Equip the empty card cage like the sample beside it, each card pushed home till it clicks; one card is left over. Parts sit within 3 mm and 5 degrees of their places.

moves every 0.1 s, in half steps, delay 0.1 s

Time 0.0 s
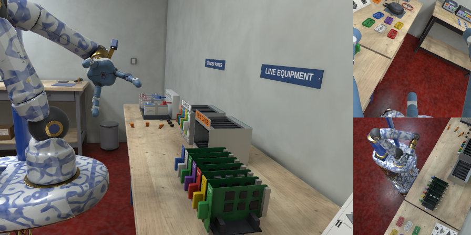C514 R453520415536529412407514466142t500418647i571541647m429541647e381474412

hold
B498497500
B494491500
B489482500
B484474500
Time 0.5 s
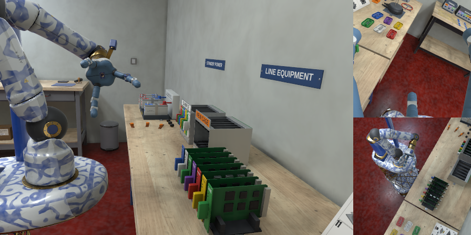C514 R452520411536529412407514466142t500418647i571541647m429541647e379474407

B480469499
B478467499
B478466499
B480469500
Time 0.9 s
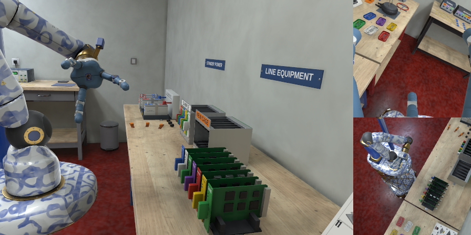C514 R446520394536529411407514467142t500418647i571541647m429541647e374474391

B483474500
B487481500
B493489500
hold
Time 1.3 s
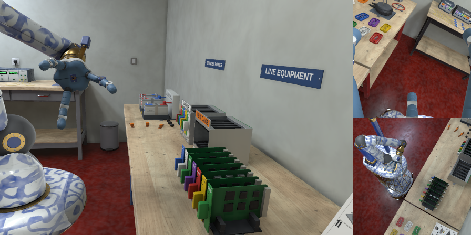C514 R442520384536529412407514467142t500418647i571541647m429541647e370474381

hold
hold
hold
hold
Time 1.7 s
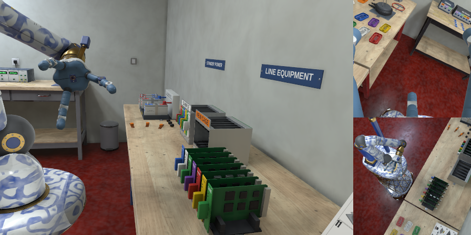C514 R443520384536529412407514467142t500418647i571541647m429541647e370474381

hold
R502500501t500503500i498499500m502499500
R502502501t500508500i493496500m507496500
R502502501t500512500i490494500m510494500
Rt500511500i491495500m509495500
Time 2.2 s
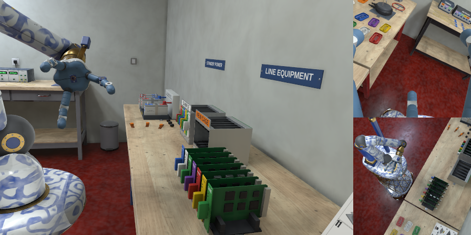C514 R443520384536529411407514467132t500426647i564537647m436537647e371473382

Rt500508500i491495500m509495500
Rt500506500i491495500m509495500
Rt500505500i491495500m509495500
Rt500505500i491495500m509495500
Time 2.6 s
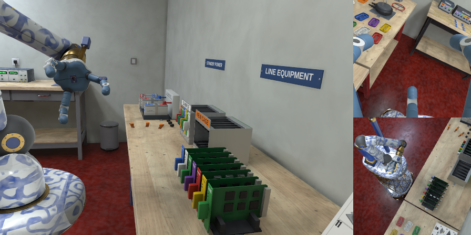C514 R443520384536529412407514467106t500437647i552530647m448530647e371473382

Rt500506500i491495500m509495500
R502500501t500507500i491495500m509494500
R509510509510500497500t500508500i490494500m510494500
R526530526528504488500t500508500i490494500m510494500
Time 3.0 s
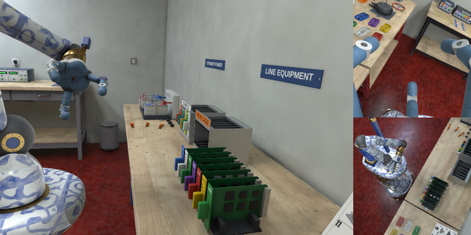C514 R444522386536534413407518468083t500445647i541524647m459523647e371473382

R545552550553508479500t500508500i490494500m510494500
R567570578577516469500t500508500i489494500m511494500
R584576609598528460500t500509500i489494500m511494500
R601568636613542454500t500512499i489493499m512494499
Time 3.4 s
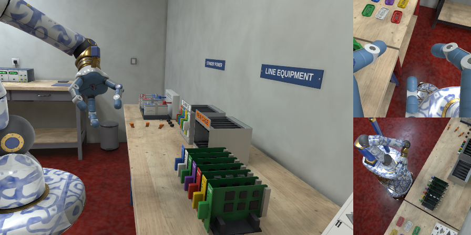C514 R457536403537566434411546497061t500454647i530518647m470517647e379470389

R618546650620556451500t500512499i489493499m512493499
R634518652624566452500t500513500i489493500m511493500
R642488638619568456500t500512500i491495500m506496500
R636464609605564461500t500511500i495498500m504497500
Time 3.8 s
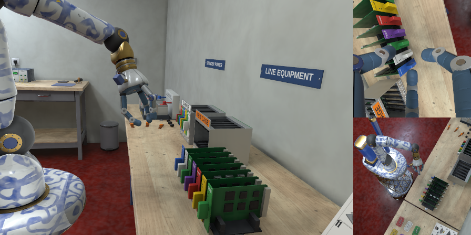C514 R488541439547588492452533581029t500472647i517510647m482510647e392468398

R620454580588554468500t500512500i497498500m503498500
R591456552567540477500t500505498i492496496m508496496
R551472525539522487500t500501500i499499500m502499500
R520486507t500504500
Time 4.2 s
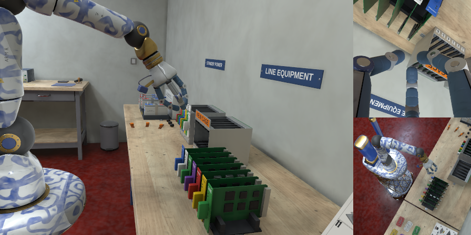C514 R505534449558580513478501598018t500478646i513507645m487507646e399468402

Rt500512496i488493493m513493493
R500498500501500498500t500525487i472484478m528484478
Rt500499501i502501501m498501501
R499502502t500493505i509507506m491507506
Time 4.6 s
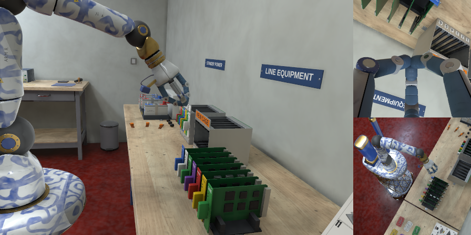C514 R505533449559580513478500598002t500488644i507503643m493503643e399468401

R499508502i510507505m490507505e500508500
R500520500e500522500
R501534498t500499500i502501501m498501501e500536500
R500546500e502542501
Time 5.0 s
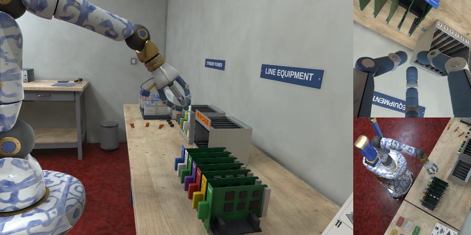C514 R505538449559580513478500598018t500483647i515508646m485508646e399472401

R500552500e502542501
R500546500e502540501
R500540500e500540500
R500538500e500540500
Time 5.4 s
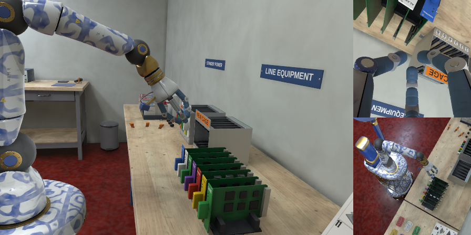C514 R505549449559580513478500598018t500483646i515508647m485508647e399481402

R500538500e500540500
R500540500e500540500
R500542500e500540500
R500540500e500540500
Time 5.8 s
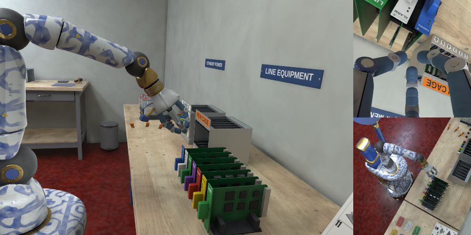C514 R505557449559580513478500598018t500483646i515508647m485508647e399490402

R500536500e500540500
R500534500e498540499
R500526500e498540499
R500512500e498524499
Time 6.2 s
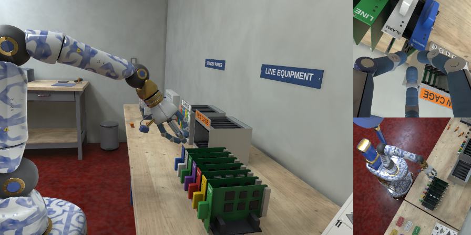C514 R505565449559580513478500597018t500483646i515508647m485508647e399499401

hold
hold
hold
hold
R511496505501500498500
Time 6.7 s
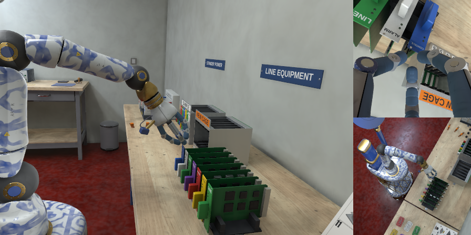C514 R505565449559580513478500598018t500483646i515508647m485508647e399500401

R526490512502498497500
R547492520503498492500
R561498525504498491500
R558514522503498492500
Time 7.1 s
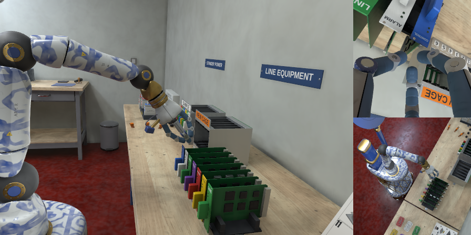C514 R514564454562577516477499597018t500483646i515508647m485508647e405501405

R545526516502498494500
R531534508
R521540505502500497500
R515540503
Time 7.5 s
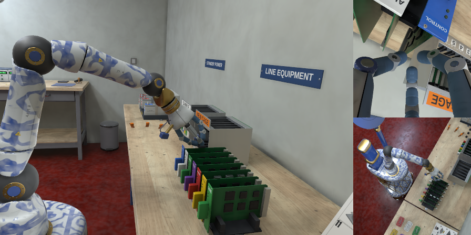C514 R522570456563575517476498597018t500483646i515508647m485508647e413502409

R509532501
R504518501
hold
hold
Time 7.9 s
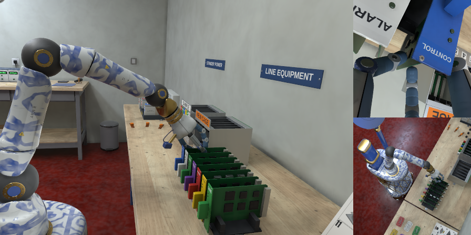C514 R523575457564575518476498597018t500483646i515508647m485508647e415503410

Rt500503500i497499500m503498500
Rt500505500i495497500m505497500
Rm505497500
Rt500505500i495497499m505497499
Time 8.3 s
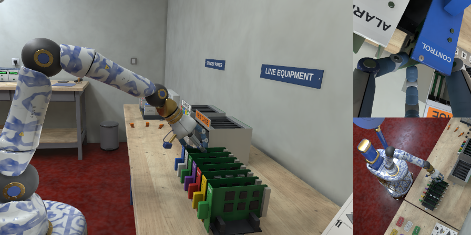C514 R523575457564575518476498597008t500488646i511506647m490506647e415503410

Rt500505500i495497499m505497499
Rt500505500i495497500m505497500
Rt500499500m501500500
Rt500501499m502499499
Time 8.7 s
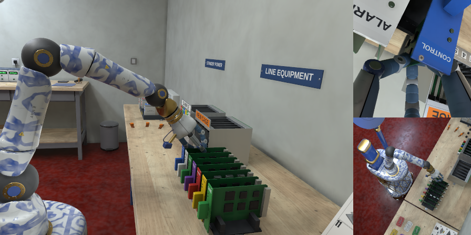C514 R523575457564575518476498597003t500489647i507504648m492505647e414503410

Rt500516491i482489487m519489487
Rt500530480i468481468m533481469
R500500500t500537470i461477452m540477453
hold
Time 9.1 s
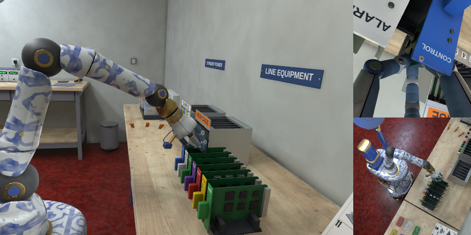C514 R523575457564575518476498597000t500492646i505503646m495503645e415503410

R500496500i462478454m538477455
R500484500t500534472
R498466499
R485444497
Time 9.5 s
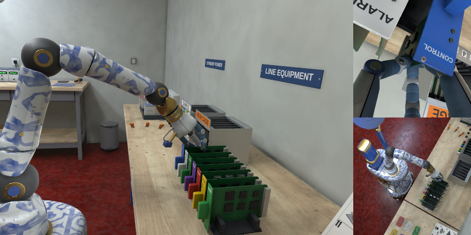C514 R523572457564575518476498597000t500493645i505504646m495504645e414503409

R472426494
R454420501
R442426515
R440450548
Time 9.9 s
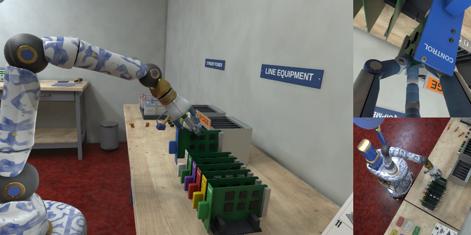C514 R512554459564574518476498597000t500493645i505504646m495504645e404501405

R445480579502500501500
R453506595
R456522594
R456536591
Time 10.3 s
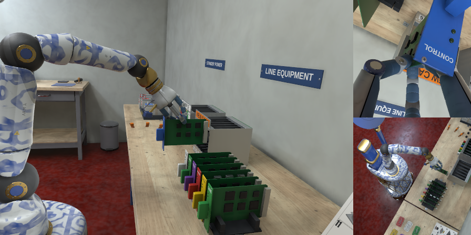C514 R503556476564575518476497597000t500493645i505504646m495504645e405501408

R456544587
R461544581
R465540571
R475530551
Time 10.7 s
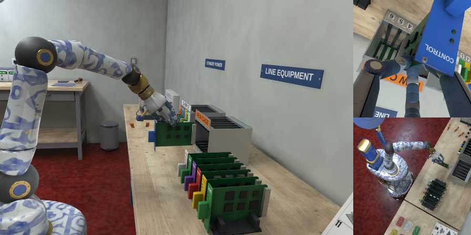C514 R494565493564575518476497597000t500493645i505504646m495504645e409503416

R482518534
R491508516
hold
hold
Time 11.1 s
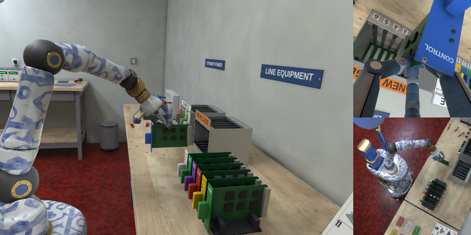C514 R492568498564575518476497597000t500493645i505504646m495504645e410504419

hold
R514498501
R529498504499498502500
R544498507496498502500
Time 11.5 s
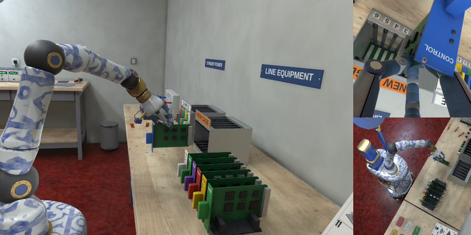C514 R496568499563576518475497597000t500493645i505504646m495504645e412504420

R550498509
R553498512
R555498513
R555498513
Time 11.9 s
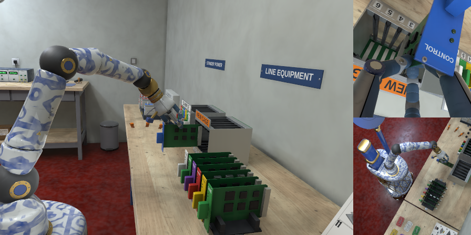C514 R508568501563576517475498597000t500493645i505504646m495504645e420508425

R553498512
R545498510
R534498508
R516498505
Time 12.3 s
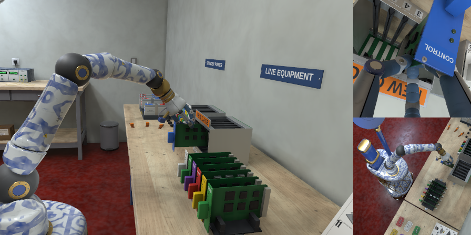C514 R517568503563576517475498597000t500493645i505504646m495504645e427512429

hold
hold
R500498500
R500500500t500527480i468481468m532481468
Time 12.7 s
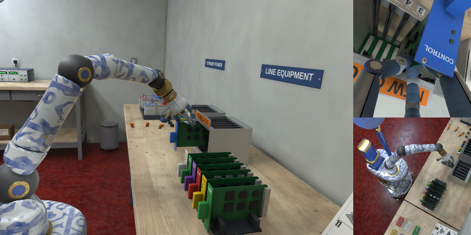C514 R517568504563576518475498597000t500493645i505504646m495504645e427512429

Rt500510495i487492492m513492492
Rt500499500i501500500m500500501
Rt500499500i501500500m499500500
Rt500499499i501501499m499501499
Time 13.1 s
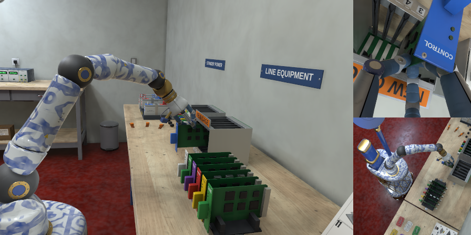C514 R517568504563576518475498597002t500490647i507505647m494505647e427512429

Rt500499499i501501499m498501499
Rt500495499i505503499m495503499
Rt500493500i506503500m493503500
hold
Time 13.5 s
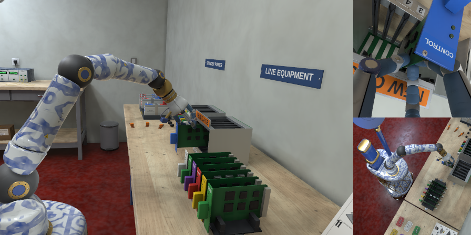C514 R517568504563576518475498597013t500484646i512508646m489508645e427512429

Rt500498501i504501501m496501501
R500498500m498501501
R493484500
R484468495
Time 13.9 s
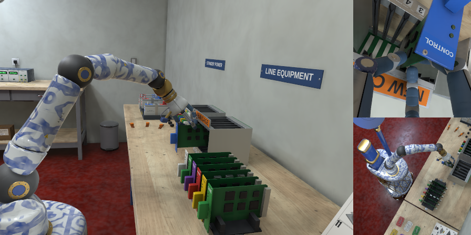C514 R517567504563576518475498597017t500483647i514508647m486508646e427512429

R461452489500500497500m499500500
R441450482499500494500
R418466473500502493500
R409492466500502490500
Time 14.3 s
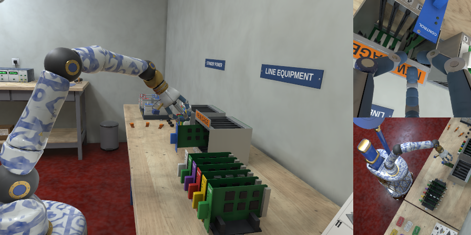C514 R502557499567572518476499597017t500483647i514508647m485508646e416506422

R412524465501502488500
R422554471502500487500
R450578481501500488500
R475586490501500491500
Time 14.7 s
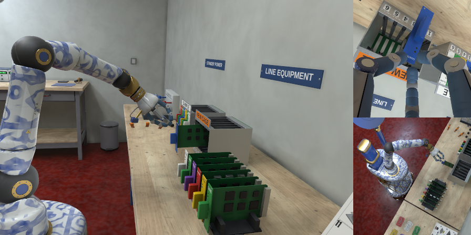C514 R489567493573565518476500597017t500483647i514508647m485508646e405502414

R490572497501500496500
R494550498
R497524498500500500500
hold
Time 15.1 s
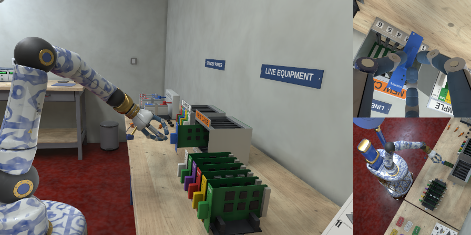C514 R487578493575563519476500597017t500483647i514508647m485508646e406502417

hold
hold
R515500503t500505500i495498500m504498500
R531500508
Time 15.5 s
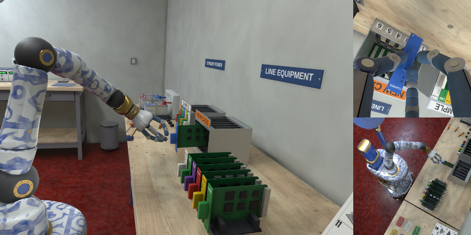C514 R490579493575564519476500597014t500486647i513507647m487508646e407503417

R548500513t500505500i495497500m504498500
R562498513t500505500i495497500m503498501
R575500515t500505500i495497500m501499502
R573502516t500505500i495497500m502498502
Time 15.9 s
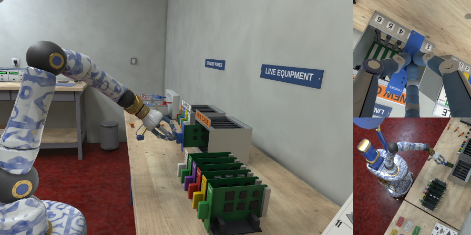C514 R503579497575564519476500597001t500491647i507504647m493505646e414505422

R564500514t500505500i496497500m503497501
R558498512501500498500t500504498i494496497m504497498
R545498510t500506498i492496496m506496497
R532500506t500506497
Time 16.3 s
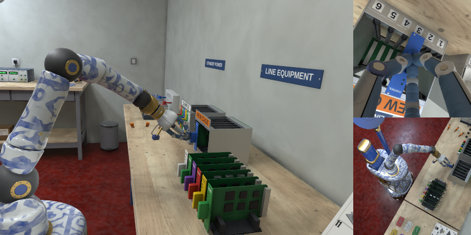C514 R514579499575564519476500597000t500493647i506504648m494504647e421509427

R525500506i492496496
R528500506i492496496
R532502506i492496495
R535504506t500509496i486495493m502496499
